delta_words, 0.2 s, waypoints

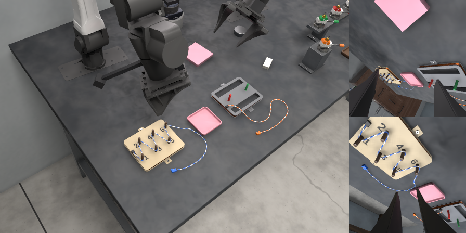R -2 551 437, 39 91 -12, -17 19 97, 24. L 187 541 699, -48 75 -45, 88 40 -26, 75. Camera 651, 5 80 60, 100 -7 0

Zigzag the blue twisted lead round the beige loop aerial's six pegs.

R left 32 up 17 near 1 tipaway 1 cw 1 tipright 1 L right 0
